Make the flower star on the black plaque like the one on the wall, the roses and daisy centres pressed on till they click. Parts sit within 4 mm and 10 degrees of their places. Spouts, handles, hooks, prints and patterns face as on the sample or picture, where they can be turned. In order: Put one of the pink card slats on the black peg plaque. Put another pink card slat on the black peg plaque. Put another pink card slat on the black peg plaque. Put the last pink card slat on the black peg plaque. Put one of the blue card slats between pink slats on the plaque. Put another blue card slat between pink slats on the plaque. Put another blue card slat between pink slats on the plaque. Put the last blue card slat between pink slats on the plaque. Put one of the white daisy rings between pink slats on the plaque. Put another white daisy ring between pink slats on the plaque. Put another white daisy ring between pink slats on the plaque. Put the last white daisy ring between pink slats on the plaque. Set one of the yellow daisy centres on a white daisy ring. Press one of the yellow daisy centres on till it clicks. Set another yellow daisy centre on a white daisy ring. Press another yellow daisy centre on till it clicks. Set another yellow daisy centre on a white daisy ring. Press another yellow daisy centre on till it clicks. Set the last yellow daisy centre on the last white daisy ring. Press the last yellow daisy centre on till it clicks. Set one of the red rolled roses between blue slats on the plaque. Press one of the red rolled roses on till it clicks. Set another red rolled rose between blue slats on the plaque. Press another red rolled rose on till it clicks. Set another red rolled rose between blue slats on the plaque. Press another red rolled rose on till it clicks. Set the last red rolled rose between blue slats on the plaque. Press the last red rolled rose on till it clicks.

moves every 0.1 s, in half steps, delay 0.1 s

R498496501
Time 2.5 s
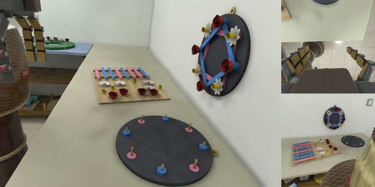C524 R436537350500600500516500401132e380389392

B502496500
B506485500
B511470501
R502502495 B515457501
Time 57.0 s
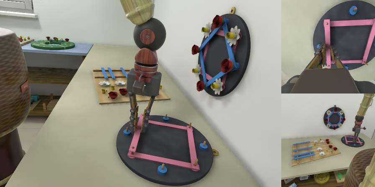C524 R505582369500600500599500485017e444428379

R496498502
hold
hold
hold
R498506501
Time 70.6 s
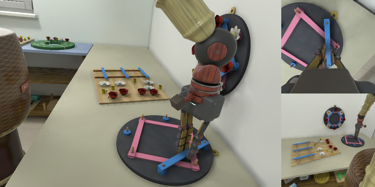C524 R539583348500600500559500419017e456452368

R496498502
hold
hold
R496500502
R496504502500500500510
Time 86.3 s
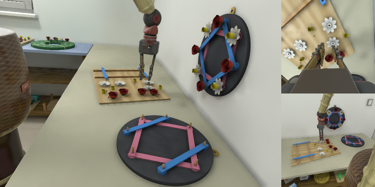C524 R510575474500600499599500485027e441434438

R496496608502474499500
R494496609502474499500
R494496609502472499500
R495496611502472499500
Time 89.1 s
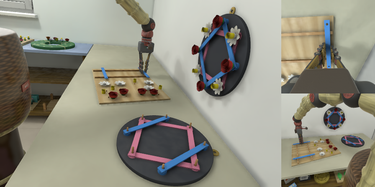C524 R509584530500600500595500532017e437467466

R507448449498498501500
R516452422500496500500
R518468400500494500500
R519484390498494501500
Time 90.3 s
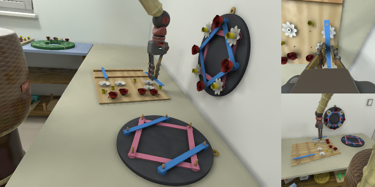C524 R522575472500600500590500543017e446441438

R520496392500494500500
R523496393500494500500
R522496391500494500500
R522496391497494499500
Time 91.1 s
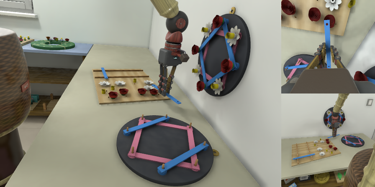C524 R533575424500600501586500551017e452439410

R522496391499494498500
R521496394500494500500
R521496394498494501500
R521496394497494499500
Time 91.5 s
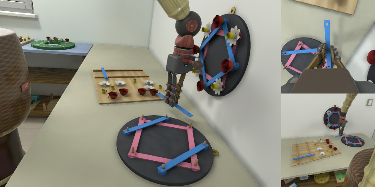C524 R538575401499600501584500555017e455441397

R521498394499494498500
R516504406
R516506424499496498500
R509510452
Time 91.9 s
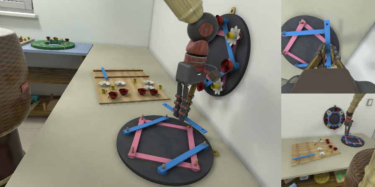C524 R543576381500600501582500558017e457446386

R502510478498498501500
R498504496
hold
hold
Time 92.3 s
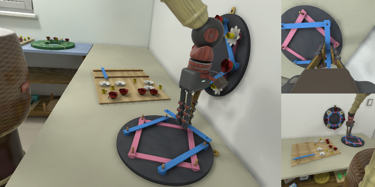C524 R544578378499600500581500559017e457448385

hold
hold
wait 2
R497500504
R497504506499498498500
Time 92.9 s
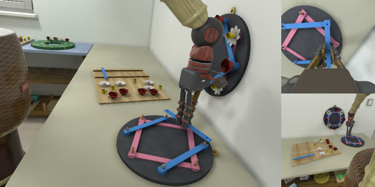C524 R544578378499600500581500559017e457448385

R497508506
R497508504
R496510502
R494512501
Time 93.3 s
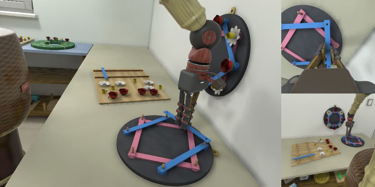C524 R544581379500600500581500559017e458450385

R496508500
R500502500
hold
R500498504
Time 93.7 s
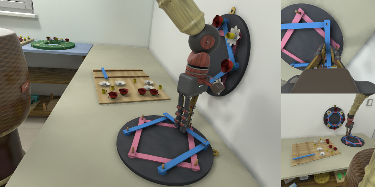C524 R544583379500600500581500559017e458451385

R497498504
R496500500
hold
hold
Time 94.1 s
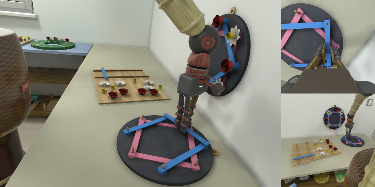C524 R543583379500600500581500559017e458451385

hold
R498500501500500500510
R498504501500500500505
hold
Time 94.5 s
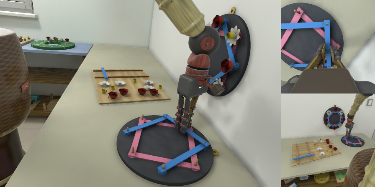C524 R543584379500600500581500559017e458452385

hold
hold
hold
R496496502
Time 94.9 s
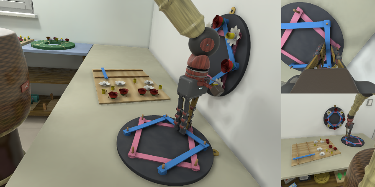C524 R543584379500600500581500559022e458452385

hold
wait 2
R498484501
R495470503
R489454513500502500500
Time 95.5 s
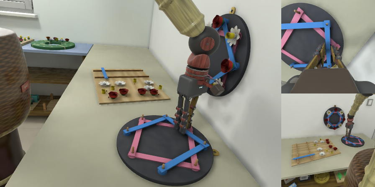C524 R543582379500600500581500559022e458450385

R477450530500502500506
R459460555500504500500
R440478579500506500500
R431490592500506500500
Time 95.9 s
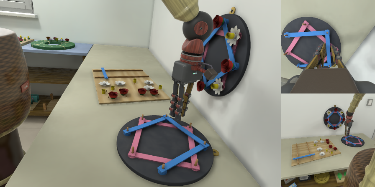C524 R535575389501600500582500557025e453438391

R432494594500506500500
R431496593501506502500
R431498593501506502500
R431496593501506502500
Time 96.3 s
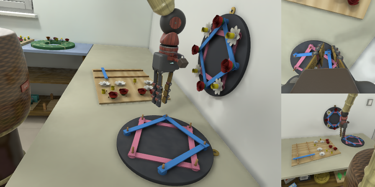C524 R521575409501600499585500553028e447429402

R431496593501506502500
R430496591501506502500
R432498590503506501500
R432498590503506501500
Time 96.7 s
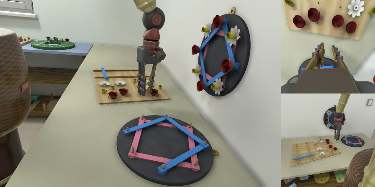C524 R506574429500600499587500549028e441424414

R432496590501506502500
R430496591501506502500
R430498591502506499500
R433496592502508499500
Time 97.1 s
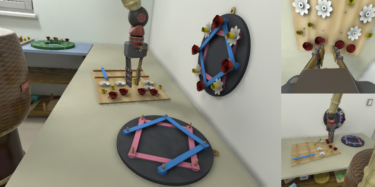C524 R491575449501600499589500545028e433420426

R432498590501508502500
R432496590501506502500
R432498590503506501500
R433496592503506501500
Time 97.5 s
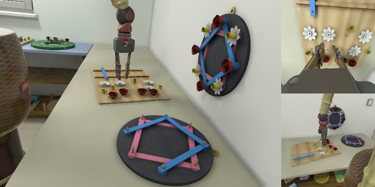C524 R477575469501600499592500540028e426418438

R432496590501506502500
R432496590501506502500
R432496590503506501500
R433496592503506501500
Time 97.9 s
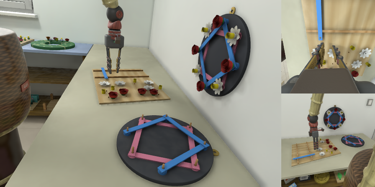C524 R462575488500600499593500536028e417418449

R432500590503506501500
R439508582503506501500
R448518568501506502500
R467518544
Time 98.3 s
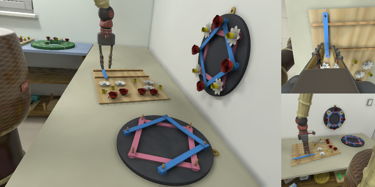C524 R449577506500600499595500532028e410421460

R483514520
R496504505
hold
R499496498502500499500
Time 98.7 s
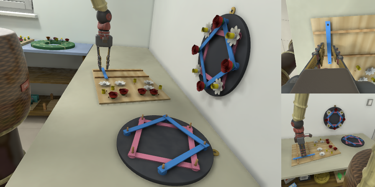C524 R447579509500600499595500531028e410423462

hold
hold
hold
hold
R500494496
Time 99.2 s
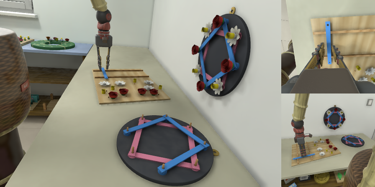C524 R447580509500600500595500531028e410423462

R499494494
hold
hold
hold
R503506496
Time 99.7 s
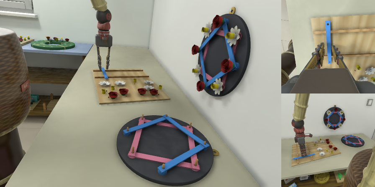C524 R447579508500600500595500531028e410423462

R504514495
R504524495
R501526497500500500484
R498520496
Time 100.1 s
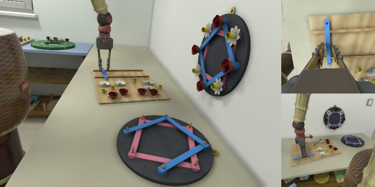C524 R448584508500600499595501531028e412427463

R499508498
hold
hold
hold
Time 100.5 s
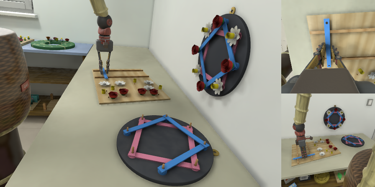C524 R448586508500600500595500531018e412428464

hold
R498486496
R500472491
R509454470
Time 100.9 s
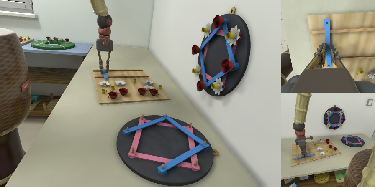C524 R448584507500600499595500531017e411426463

R519444445500498500500
R529454417500494500500
R537474399500494500500
R540490391500494500500
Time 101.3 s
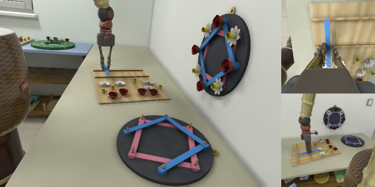C524 R454575492500600500594500534017e414417451

R540494391498494501500
R538496392497494499500
R537498390497494499500
R540496391499494498500
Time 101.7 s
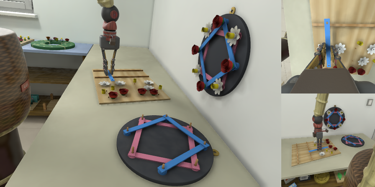C524 R463575469500600500592500538017e420415439

R540496391499494498500
R540496391497494499500
R539496389497494499500
R539498389497494499500
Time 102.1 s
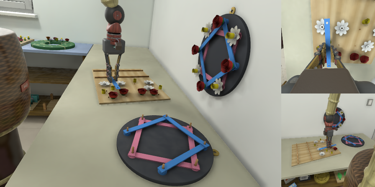C524 R472575446500600500591500542017e426414425

R539498389499494498500
R540498391500494500500
R542496390498494501500
R542496390497494499500
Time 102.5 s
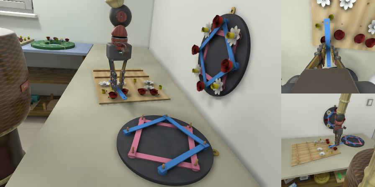C524 R481575423499600501589500546017e431414411

R542496390497494499500
R540498391497492499500
R539498389499492498500
R541496388499494498500
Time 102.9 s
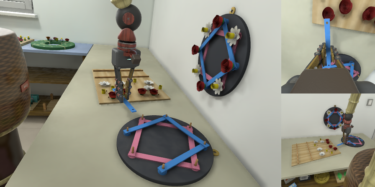C524 R490575400500600501586500551017e435416397

R540496391497494499500
R540498391497494499500
R542498390497494499500
R540498391499494498500
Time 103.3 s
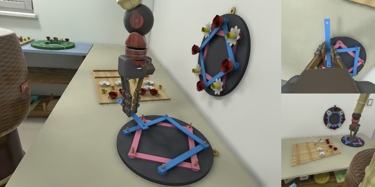C524 R499575376499600501584500555017e438420383

R540496395499494498500
R536502405497496499500
R530508419497496499500
R518512448
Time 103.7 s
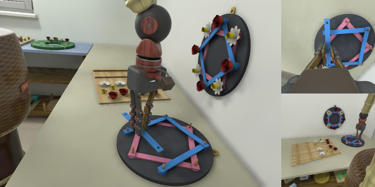C524 R507576358500600501582500557017e440425374

R509510475
R502504495
hold
hold
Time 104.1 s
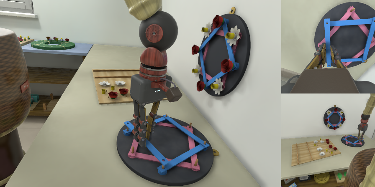C524 R509578352500600500581500558017e442429370

R498496501500498500500
hold
R498496501500500500500
hold
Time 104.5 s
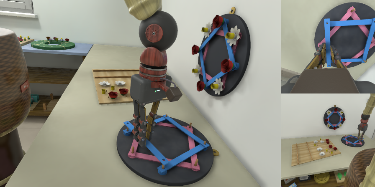C524 R509578352500600500581500559017e442429370

hold
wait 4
R497496504
R498496505
hold
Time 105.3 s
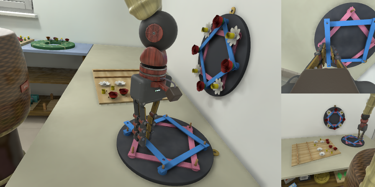C524 R509578353500600500581500558017e442429370

hold
hold
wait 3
R499502498500498500500
R499508498
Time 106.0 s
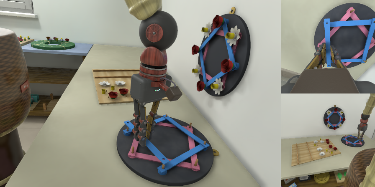C524 R509578353500600500581500559017e442429370

R499510498500498500500
R498510501
R496512500
R494512501
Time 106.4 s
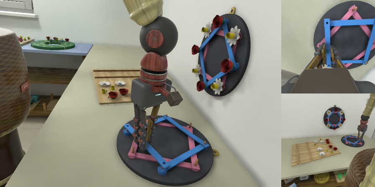C524 R509582352500600500580500560017e444431369

R498508501
R500502500
R501498502
R498498505
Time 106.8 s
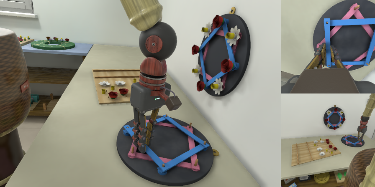C524 R509583352500600500580500560017e444433369

R497500504
hold
R497498499
hold
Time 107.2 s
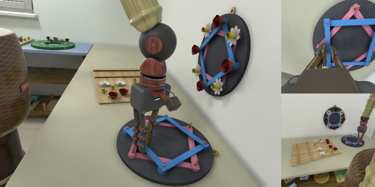C524 R509584352500600500580500560017e444433369

hold
hold
R498500501500500500510
R498504501500500500505
hold
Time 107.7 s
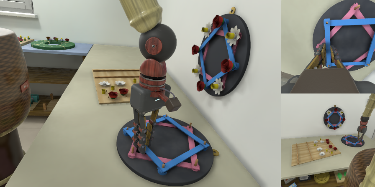C524 R509585352499600500580500560017e445434369

hold
R499494503499500498500
hold
R496496502
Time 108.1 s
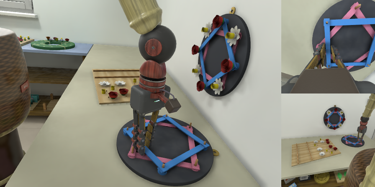C524 R509585352500600500580500560022e445434369

hold
hold
hold
R498484501
R497470504
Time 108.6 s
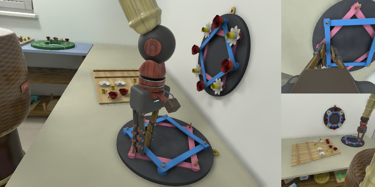C524 R509584352500600500580500560022e444433369

R499454516500506500500
R498450535500512500500
R504458563500524500500
R504476590500534500500
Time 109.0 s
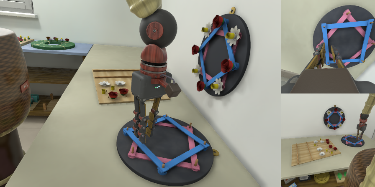C524 R509575359501600500586500552022e442426374

R505492605500538500500
R506496605500538500500
R505496604501540502500
R505496604502540499500
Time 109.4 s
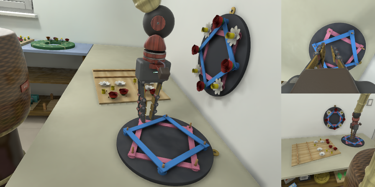C524 R511574381500600499597500525022e443425387

R506498605502540499500
R504498606502540499500
R504496606502540499500
R506496605502538499500
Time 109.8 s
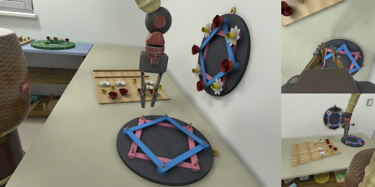C524 R512575404500600499600500496022e443425400

R506496603502538499500
R506496603502540499500
R506496603502540499500
R505498604503540501500
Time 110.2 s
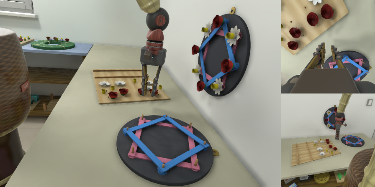C524 R513574424500600499596499471022e443426409

R506498603503540501500
R506496603502540499500
R506496603502540499500
R505498601502538499500
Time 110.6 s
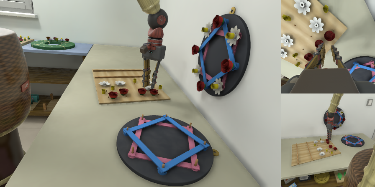C524 R515575447500600499583500444022e444430422

R503506591502536499500
R504512577502530499500
R502516546502520499500
R500514522502510499500
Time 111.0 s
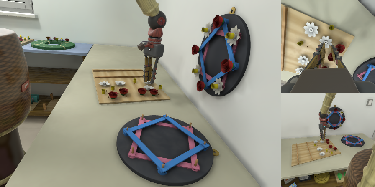C524 R516578466500600499566499425022e444437434

Re517514511
R500496500
hold
R496498497
